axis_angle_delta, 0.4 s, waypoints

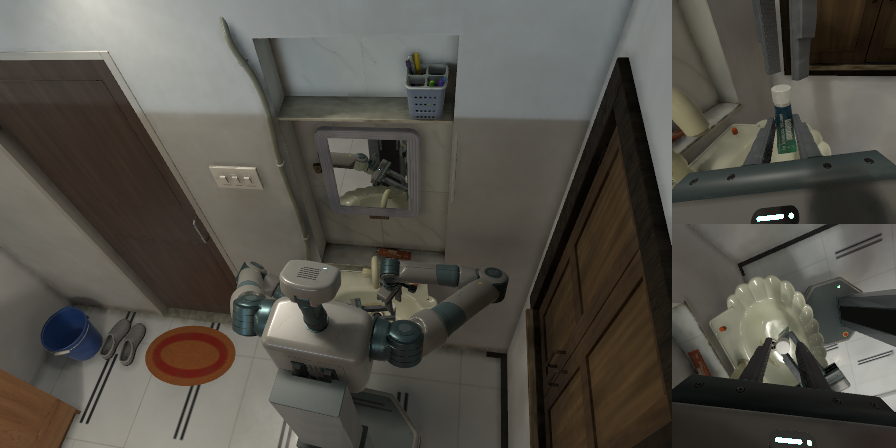R 384 -135 1034, 0 0 -100, -91 42 0, 44. L 385 -116 943, 36 -89 -28, -92 -39 7, 33. Base. Camera -476 -379 2827, 54 25 -80, 24 -96 -14

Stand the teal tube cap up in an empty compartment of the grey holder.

right position: 0.5 1.1 -2.5; rotation: -0.63 0.78 -0.07 0.7
left position: 0.0 0.1 0.0; rotation: -0.98 0.04 -0.21 0.1; gripper: 3.0
base: 0.0 0.0 0.0
